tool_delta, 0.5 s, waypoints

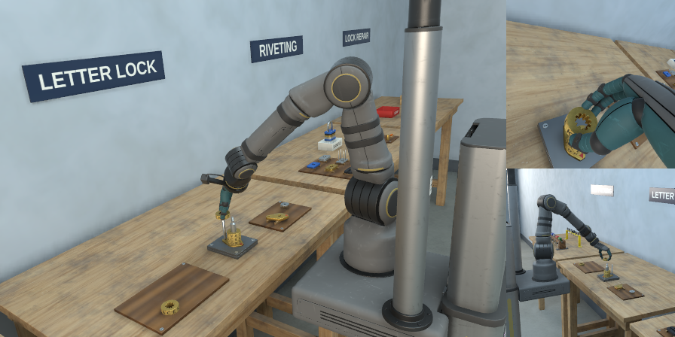R -116 470 1042, -29 96 2, 0 -2 100, 33, tips 12 16 104, 20 61 105, 5 61 105. Base. Camera 595, -2 32 95, 100 7 0

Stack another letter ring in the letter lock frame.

R475522499502500492485t501514497i499493499m500496499 B500500500
